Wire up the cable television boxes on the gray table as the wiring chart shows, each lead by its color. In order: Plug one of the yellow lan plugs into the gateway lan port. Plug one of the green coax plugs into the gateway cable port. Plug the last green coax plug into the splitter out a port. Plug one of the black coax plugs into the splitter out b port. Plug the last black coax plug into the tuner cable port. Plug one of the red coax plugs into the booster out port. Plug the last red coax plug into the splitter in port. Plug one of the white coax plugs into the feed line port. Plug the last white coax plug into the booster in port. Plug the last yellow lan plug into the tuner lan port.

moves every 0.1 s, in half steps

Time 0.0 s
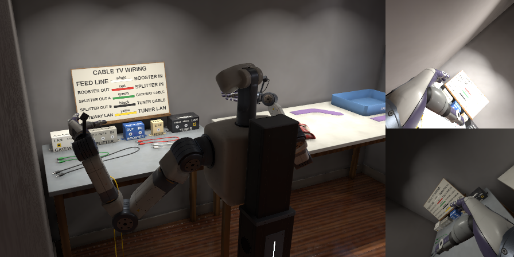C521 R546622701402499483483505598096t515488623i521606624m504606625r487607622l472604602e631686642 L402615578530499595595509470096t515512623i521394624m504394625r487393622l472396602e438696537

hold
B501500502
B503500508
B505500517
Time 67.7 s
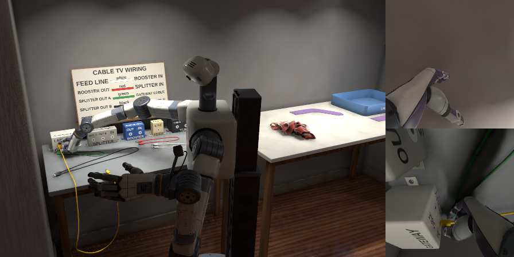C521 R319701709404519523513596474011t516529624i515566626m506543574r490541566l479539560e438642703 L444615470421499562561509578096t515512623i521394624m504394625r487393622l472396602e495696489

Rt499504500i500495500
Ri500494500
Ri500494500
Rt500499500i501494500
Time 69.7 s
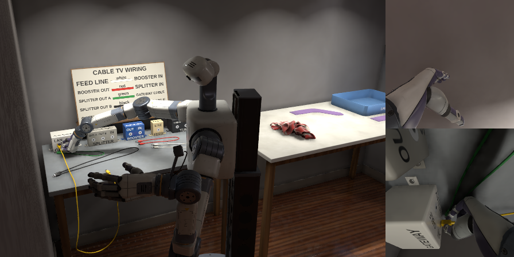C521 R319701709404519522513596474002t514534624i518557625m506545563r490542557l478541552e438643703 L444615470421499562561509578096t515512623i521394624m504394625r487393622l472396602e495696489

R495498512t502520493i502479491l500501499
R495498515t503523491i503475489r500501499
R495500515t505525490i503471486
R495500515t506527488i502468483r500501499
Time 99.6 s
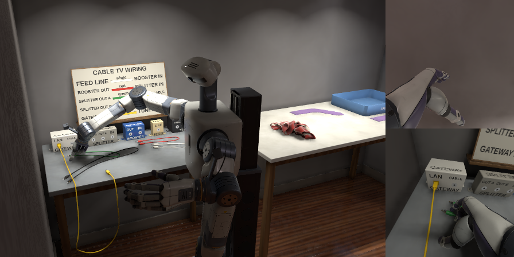C521 R341707689457589486485509599048t516504624i515590624m506544574r490540566l478539559e433630705 L468615457412499547547509588096t515512623i521394624m504394625r487393622l472396602e515696485

R506500487500484500500
R505500485500486500500
R505500485500488500500
hold
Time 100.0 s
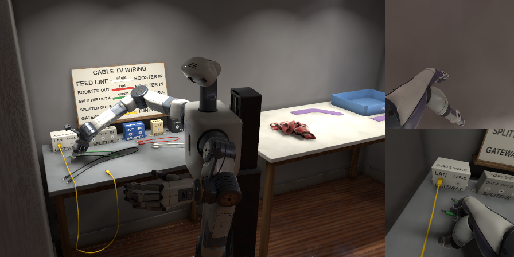C521 R342707686458589482476508597048t516504624i515590624m506544574r490540566l478539559e435630707 L468615457412499547547509588096t515512623i521394624m504394625r487393622l472396602e515696485

R501500497
hold
hold
R498506504t500504496i500492489
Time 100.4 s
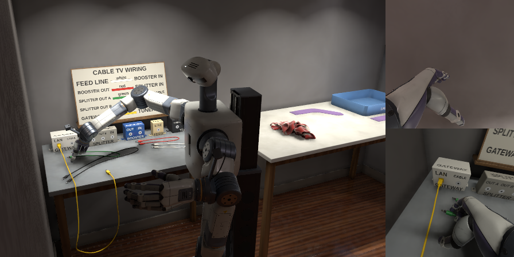C521 R342707686458589482476509597048t516504624i515590624m506544574r490540566l478539559e435629708 L468615457412499547547509588096t515512623i521394624m504394625r487393622l472396602e515696485

R493510508t501510488i501488483
R492514509503500501500t500511484i501489485
R492514509506500503500t500510487i501491493
R493514508508500502500t500510493i501490499
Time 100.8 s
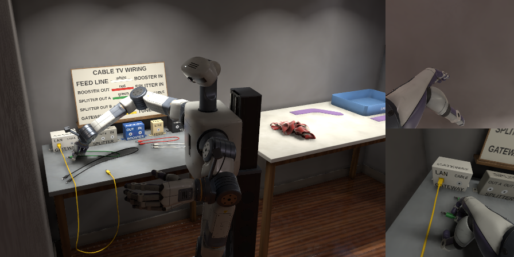C521 R341710689457589484476505597027t516517608i516574608m506544574r490540566l478539559e434631707 L468615457412499547547509588096t515512623i521394624m504394625r487393622l472396602e515696485

R493510508508500502500t501510498
R494508510508500502500t502510499i501495500
R496508509506500503500t500500499i500499499
R498506508t500498499i501497498m500500499r500500499l501500499
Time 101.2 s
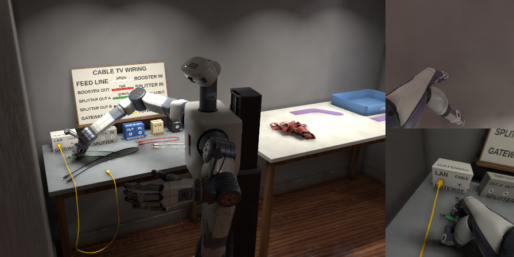C521 R339711690456589489476500597015t517525606i517568608m506544574r490540566l478539559e433632705 L468615457412499547547509588096t515512623i521394624m504394625r487393622l472396602e515696485

R500504507t500499500i500498500m500500501r500499500l501500500
R500502507t500502500m500500501r500499500
R500502507t501504500m500500501r500500501
R500502507t500501500i500498500m500500499r500501500
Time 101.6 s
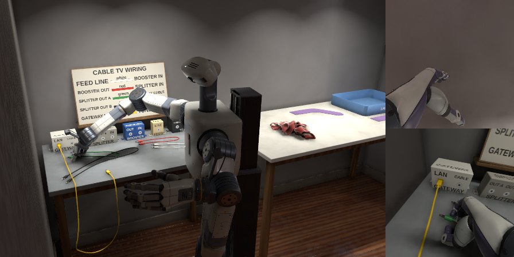C521 R339712692456589489476500597013t517527606i517566608m506543575r490540566l479539559e433632705 L468615457412499547547509588096t515512623i521394624m504394625r487393622l472396602e515696485

R500500507t500503499i501495498m500500497r500501498l500500499e504508507
R498500508t500501500i500499499m500500499r500500499l500499500e503510505
Ri500501500m500500501r500500501l500500501e502506503
R499502503t500500501r500500501l500500501
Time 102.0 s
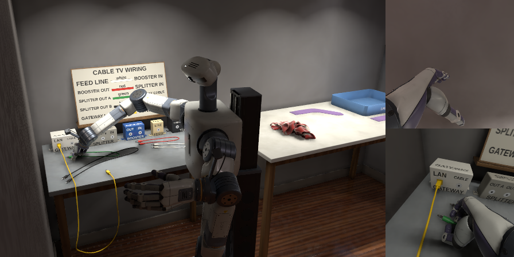C521 R339712693456589489476500597011t517528606i518565607m506543574r490540566l479539560e434634706 L468615457412499547547509588096t515512623i521394624m504394625r487393622l472396602e515696485

hold
R500500500
hold
hold
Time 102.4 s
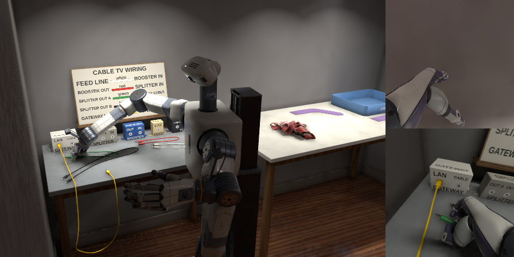C521 R339712693456589489476500597011t518528606i518565607m506543574r490540566l479539560e434634706 L468615457412499547547509588096t515512623i521394624m504394625r487393622l472396602e515696485

hold
hold
hold
hold
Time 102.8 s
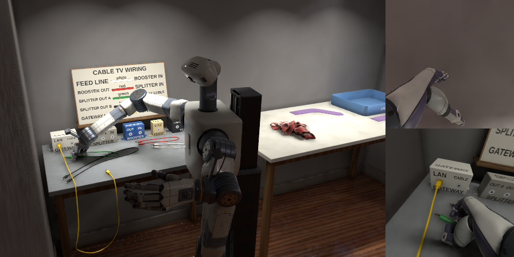C521 R339712693456589489476500597011t518528606i518565607m506543574r490540566l479539560e434634706 L468615457412499547547509588096t515512623i521394624m504394625r487393622l472396602e515696485

hold
hold
hold
hold
